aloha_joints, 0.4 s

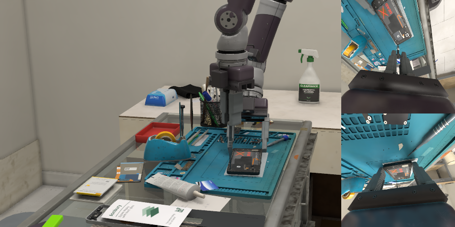R joints -20 43 57 61 76 37 -148, 402 74 25, -8 59 -80, -99 -14 0, 74. L joints 5 21 36 100 0 22 52, 407 218 136, 0 0 -100, -83 55 0, 14. Torso joints 919. Base. Camera 121 1414 486, 33 -91 -26, -94 -33 -3
[0.082, 0.367, 0.633, 1.745, -0.002, 0.391, 0.907, 0.15, -0.348, 0.745, 0.992, 1.064, 1.323, 0.650, -2.580, 0.79, 0.919, 0.000, 0.000, 0.000]

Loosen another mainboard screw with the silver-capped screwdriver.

[0.089, 0.372, 0.630, 1.740, -0.002, 0.396, 0.901, 0.00, -0.347, 0.747, 0.993, 1.062, 1.325, 0.653, -2.581, 0.72, 0.919, 0.000, 0.000, 0.000]
